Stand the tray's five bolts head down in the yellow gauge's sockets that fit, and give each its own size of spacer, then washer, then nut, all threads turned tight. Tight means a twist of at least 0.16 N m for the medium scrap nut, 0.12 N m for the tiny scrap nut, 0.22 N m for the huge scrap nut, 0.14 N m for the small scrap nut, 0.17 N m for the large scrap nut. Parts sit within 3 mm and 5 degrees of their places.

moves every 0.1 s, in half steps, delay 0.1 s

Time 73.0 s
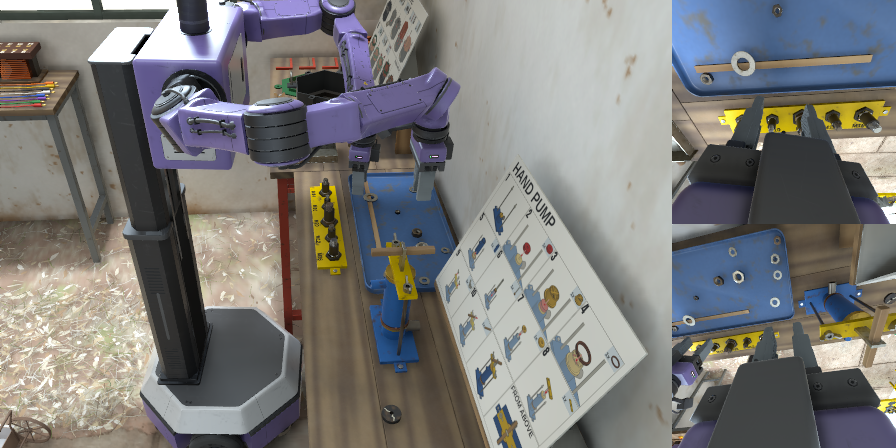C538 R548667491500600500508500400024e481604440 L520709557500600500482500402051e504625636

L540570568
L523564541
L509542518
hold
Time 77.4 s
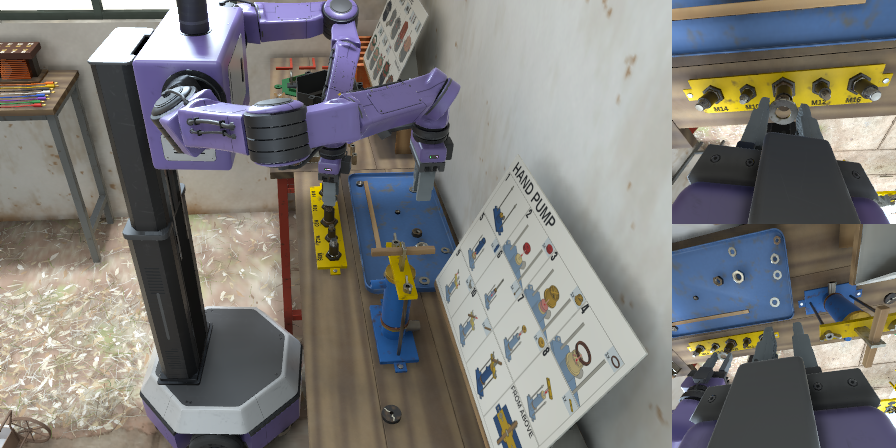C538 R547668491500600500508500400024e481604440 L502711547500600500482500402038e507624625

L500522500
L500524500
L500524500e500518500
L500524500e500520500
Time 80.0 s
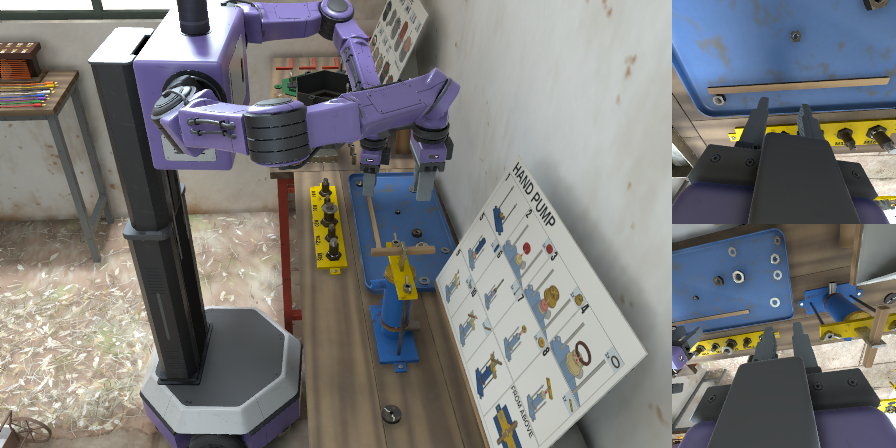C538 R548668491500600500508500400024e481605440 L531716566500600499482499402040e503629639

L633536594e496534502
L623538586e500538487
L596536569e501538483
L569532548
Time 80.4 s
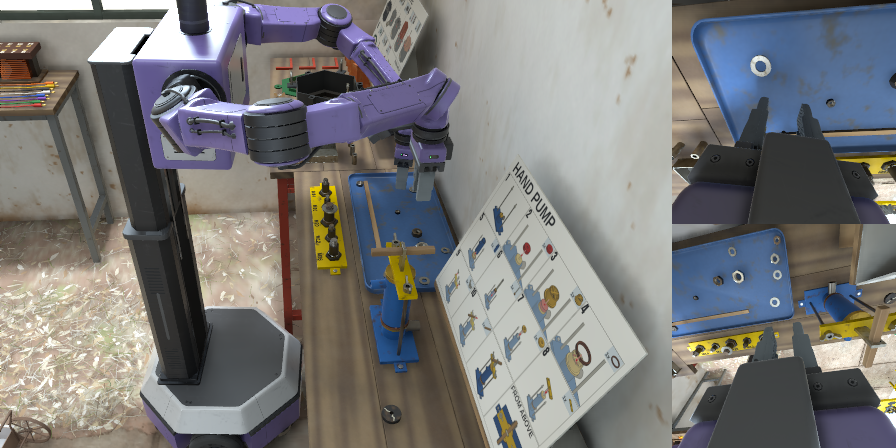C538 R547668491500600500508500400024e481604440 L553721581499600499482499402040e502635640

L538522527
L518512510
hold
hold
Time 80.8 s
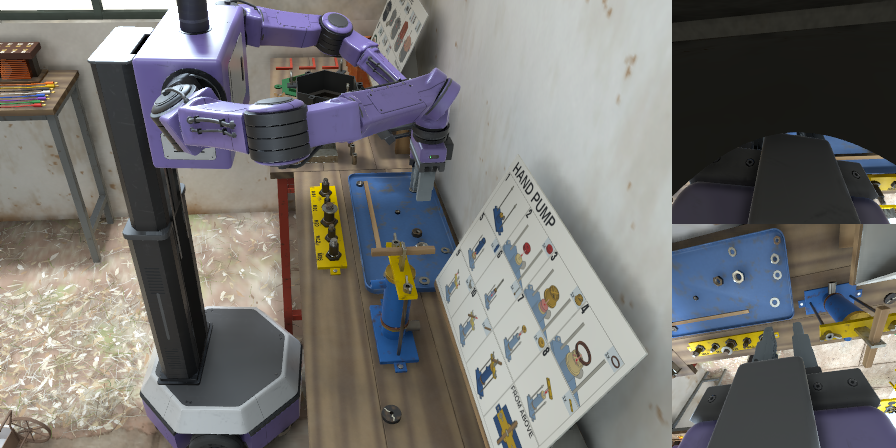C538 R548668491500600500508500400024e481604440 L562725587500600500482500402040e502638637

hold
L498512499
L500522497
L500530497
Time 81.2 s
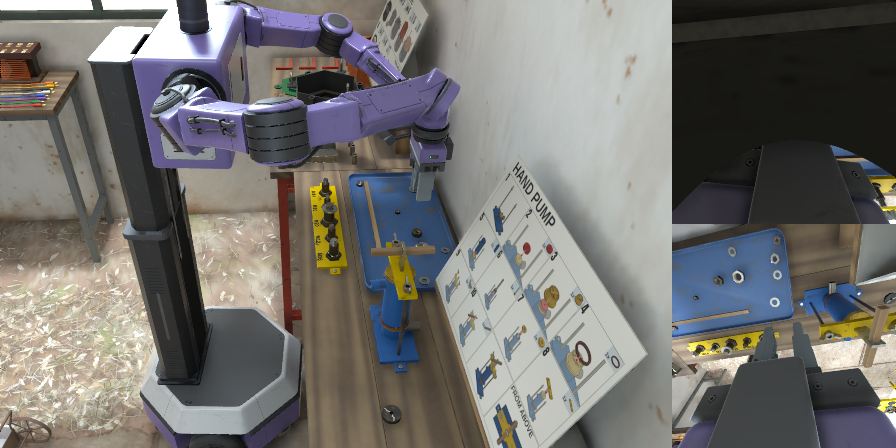C538 R547668491500600500508500400024e481604440 L562726587500600500482500402040e502639637

L501528498
L500520500
L500512500
hold
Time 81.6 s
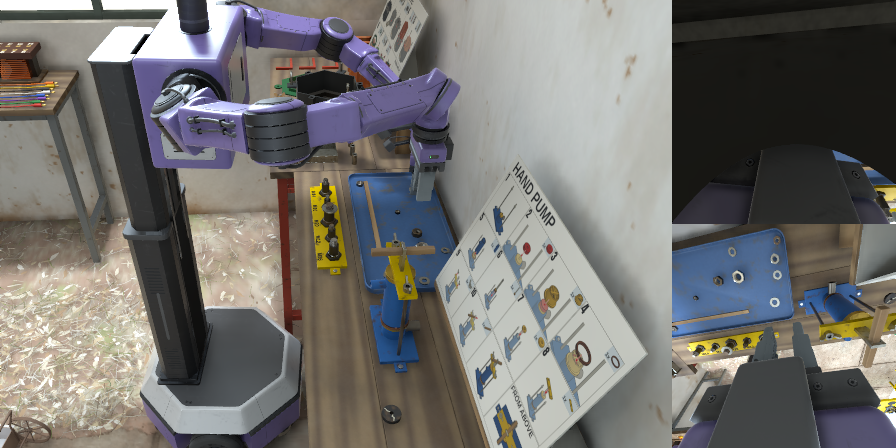C538 R548668491500600500508500400024e481604440 L563731587500600500482500402040e503641635

L500502500500500500460
hold
hold
hold
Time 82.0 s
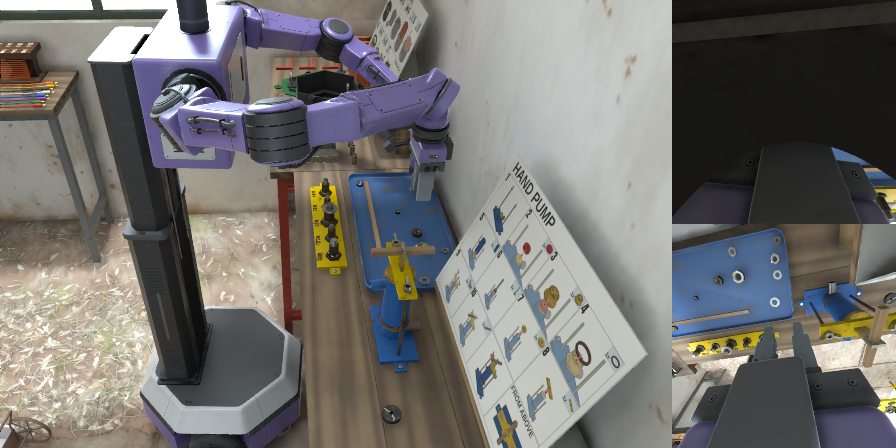C538 R547668491500600500508500400024e481604440 L563731587500600500482500402027e503641634

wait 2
L486484498
L467468496
L428452492e485462558
L390448485e477456570
L355448482e468452581
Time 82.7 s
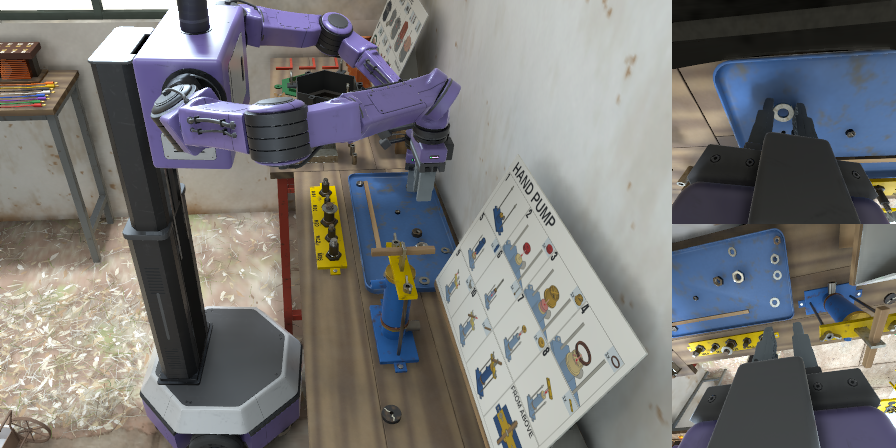C538 R548668491500600500508500400024e481604440 L558727586501600500482500402027e502638639

L337450479e466452574
L327456479e468462559
L325460477e471468546
L328468477e477472536
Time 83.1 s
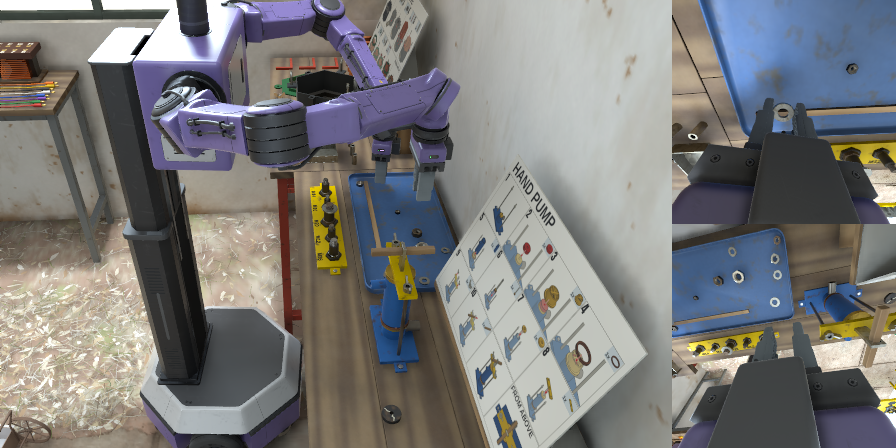C538 R547668491500600500508500400024e481605440 L537720584502600500482500402027e497630652

L339476479e484482525
L368488482
L403500488
L443504493
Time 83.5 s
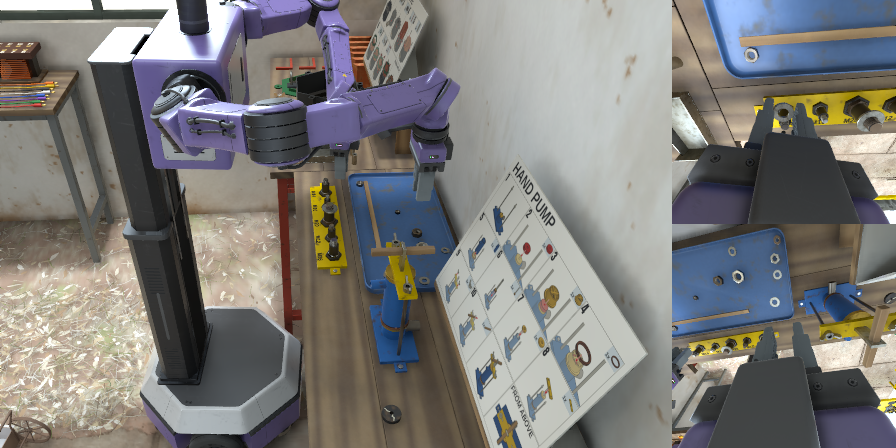C538 R547668491500600500508500400024e481604440 L507714580501600500482500402027e493627657

hold
hold
hold
hold
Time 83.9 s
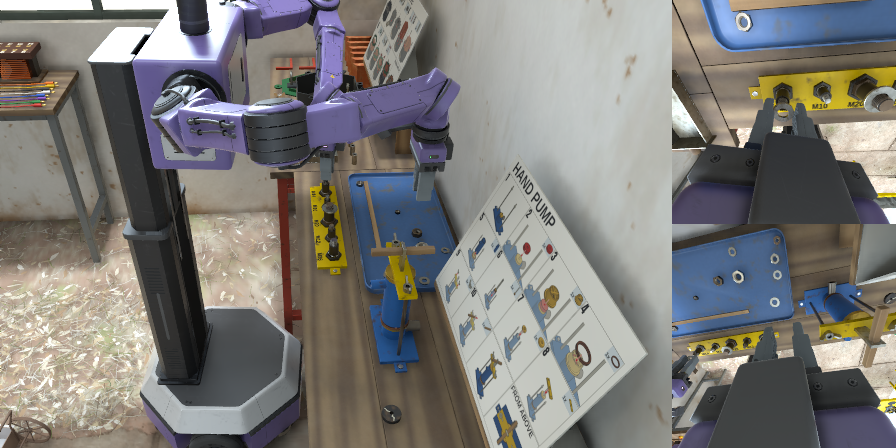C538 R548668491500600500508500400024e481604440 L500715580500600500482500402027e494626656

L499508502498500499504
L499516502
L499522502
L500520500
L500520500
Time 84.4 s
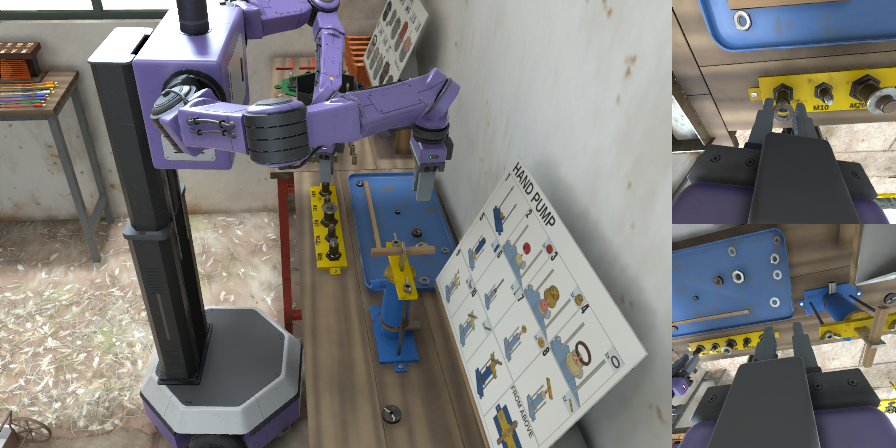C538 R547668491500600500508500400024e481604440 L499717580501600499482499402027e493627657

L500520500
L500520500e500516500
L500516500
L500510500
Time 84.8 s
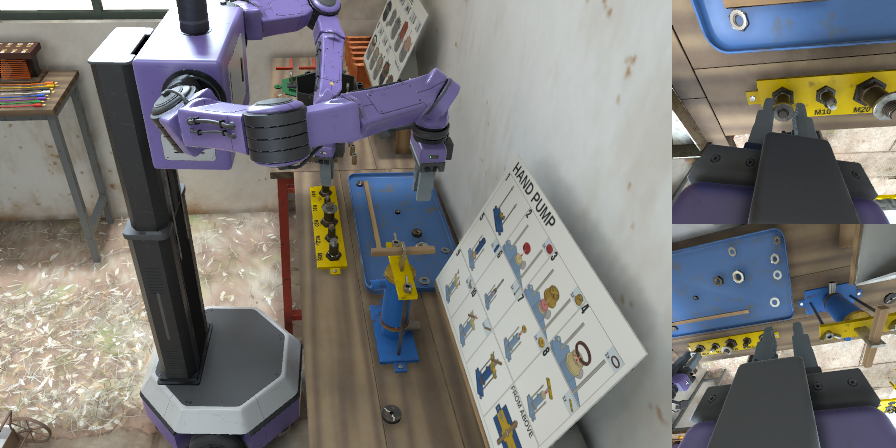C538 R547668491500600500508500400024e481604440 L500720580501600499482499402027e494629656

hold
hold
R502518501500500500512 L500502500500500500510
R505542504500502500500 L500500500500500500509
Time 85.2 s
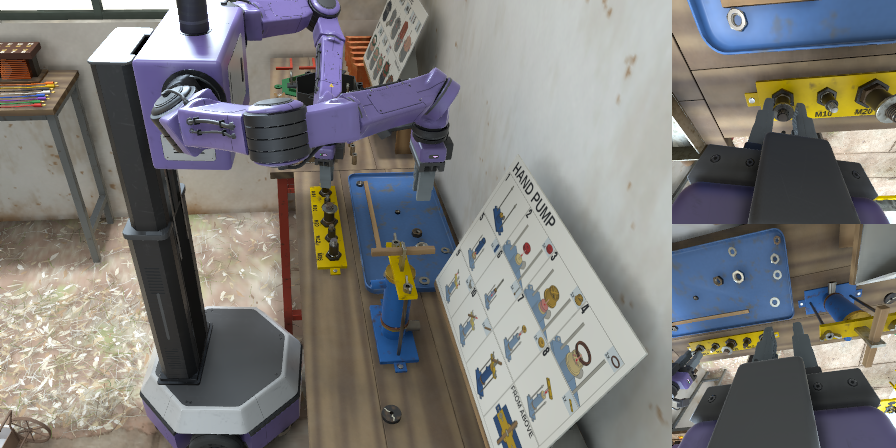C538 R547668491500600500508500400024e481604440 L500721580501600499482499402027e494630656

R510578506500508500500 L500484500
R515606510500514500500e525538511 L504460501500498500500
R518632513501526498500e533548517 L522432511500496500500
R518648513501538498500e539554525 L543410521500492500500
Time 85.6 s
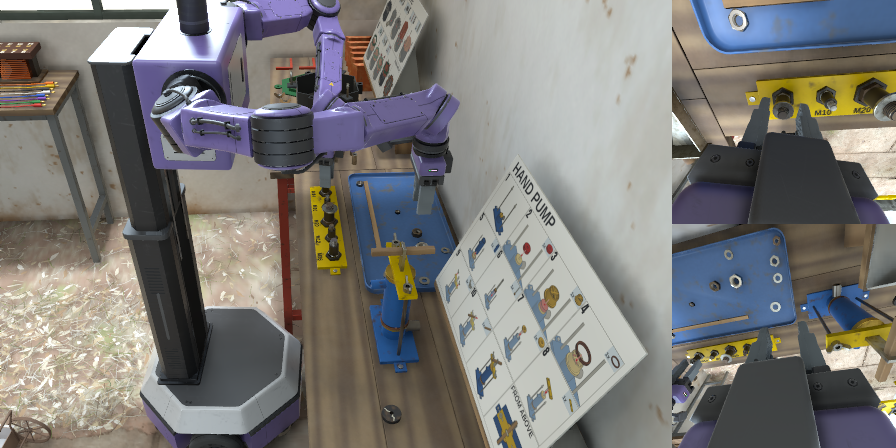C538 R549678492500600500505500400036e484608441 L500719580501600499483499402036e494629656

R520656514501554498500e541556532 L565394532502488501500
R520656514501566498500e541558538 L579384540502484501500
R520650514501576498500e540560542 L589380544502482501500e467446530
R517638511501580498500e536558544 L592378544500482500500e469452524
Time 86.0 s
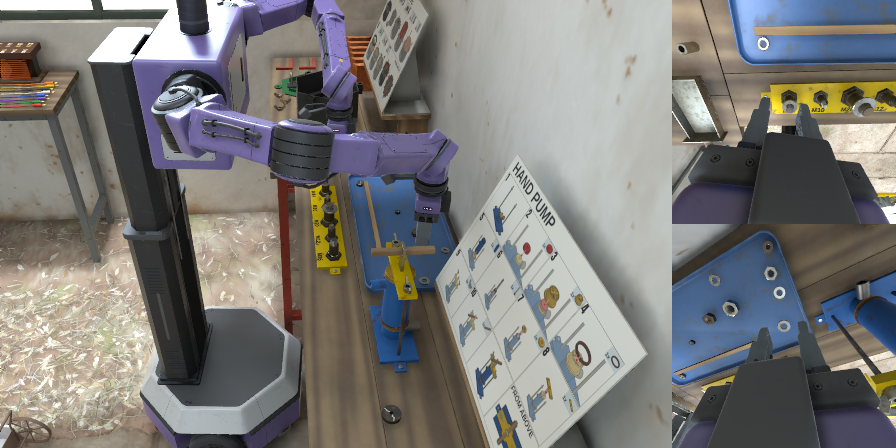C538 R552703494499600500478500402036e491617446 L509703584501600500488500401036e489620661

R513612509501570498500e527548539 L593380545500482500500e476454513
R509582508500556497500e519536530 L593380545502482501500e485454503
R507548504500534497500 L590388545502482501500e491456495
R503522503 L583400541502484501500e496464492
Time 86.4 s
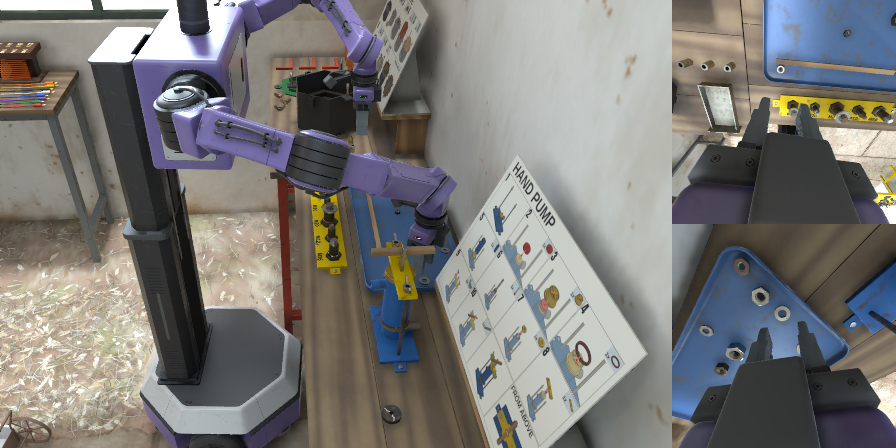C538 R554721495499600500444500417036e496625453 L522686590501600499498499400036e485612664

L568424534500486500500
L552448526500490500500
L532474514500494500500
hold
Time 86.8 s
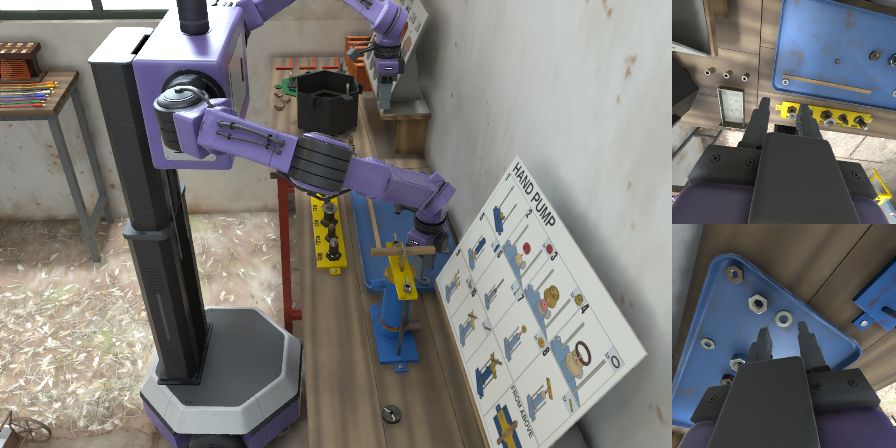C538 R555726496500600500436500424036e497627454 L536669597500600500507500400036e484607663

L506498502
hold
hold
R498512499
R498524499
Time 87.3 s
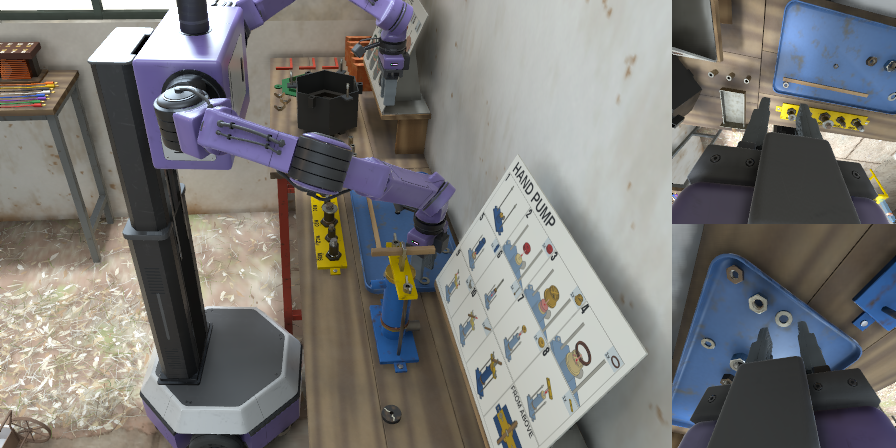C538 R555726496500600500436500424036e497627454 L538668598500600500508500400036e485606662

R498530499
R498528499
R498518499
R498512499
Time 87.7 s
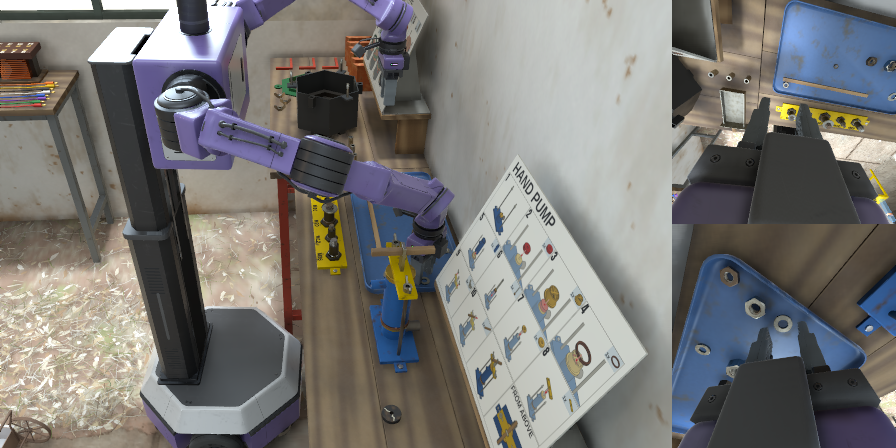C538 R555730496500600500436500424036e497629455 L539668598500600500509500400036e485606663

hold
R500502500500500500464
hold
hold
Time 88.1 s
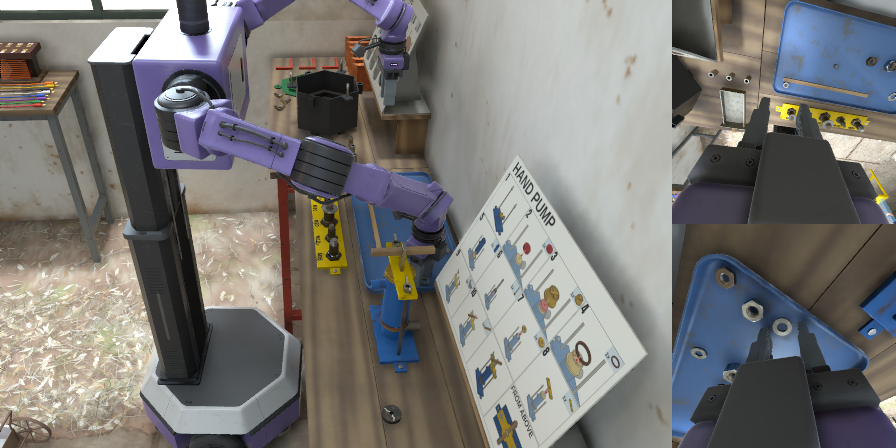C538 R555731495500600500436500423028e497629455 L538668598500600500509500400036e485606663

hold
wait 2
R488484508
R472468518
R437454541e488456480
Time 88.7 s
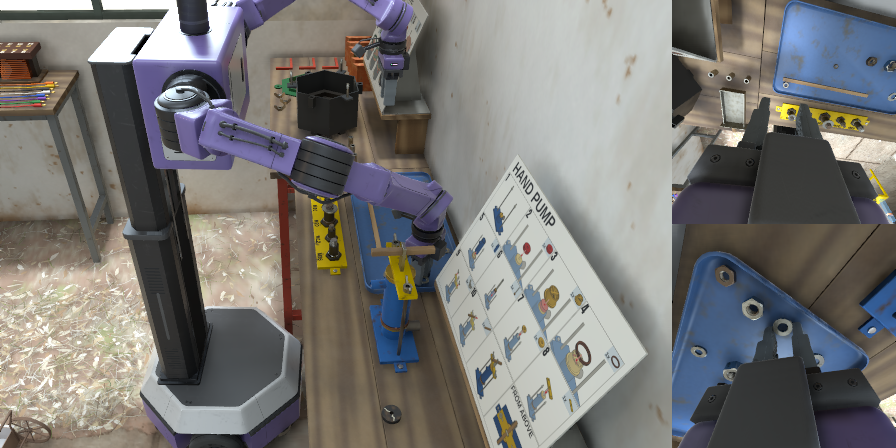C538 R554730496500600500436500424023e497629455 L539668598500600500509500400036e485606663

R404450563e487448481
R375450583e489446488
R360454591e493448496
R350458596500500503500e499450510
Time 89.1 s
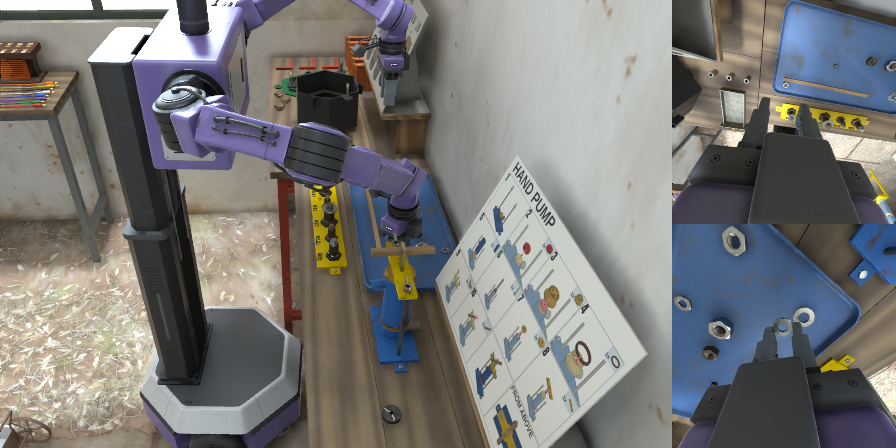C538 R539722507501600500436501424023e495621452 L538668598500600500509500400036e485606662

R349464598e509458529
R350470596e516464543
R361478589e521472552
R385490573e523484553
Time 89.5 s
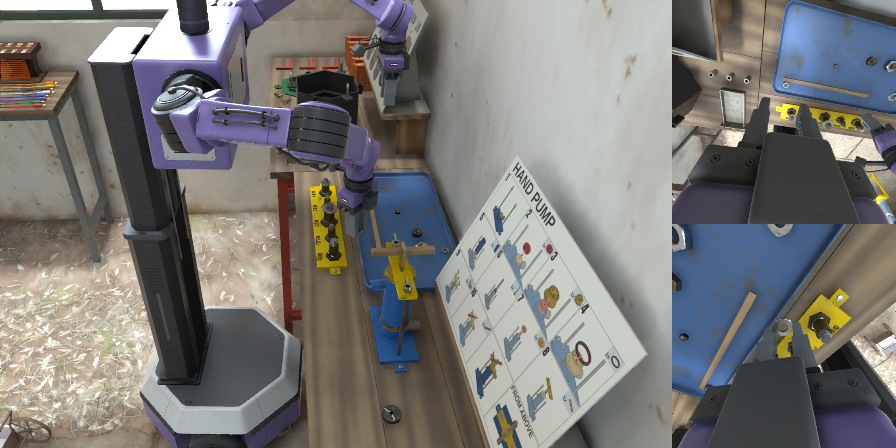C538 R517717521501600500435501424023e496613456 L538668598500600500509500400036e485606662

R415502554
R450506531
hold
hold
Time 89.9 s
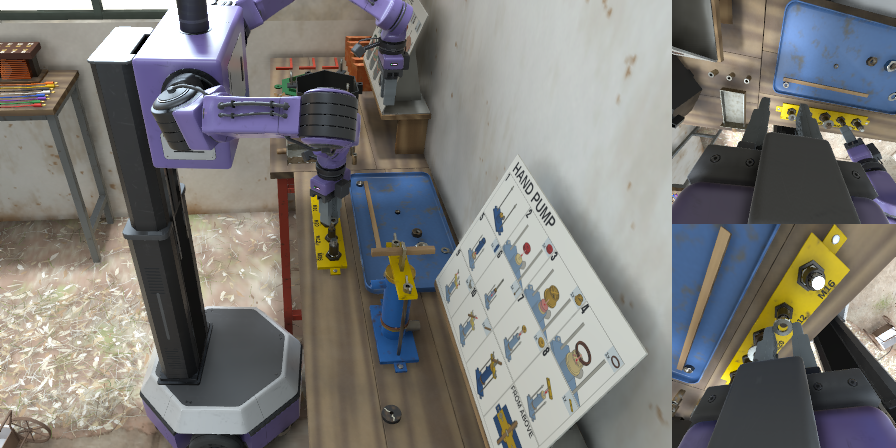C538 R501716532500600500436500424023e500611464 L538668598500600500508500400036e485606662

hold
hold
hold
R499508502500500497504
R499516504
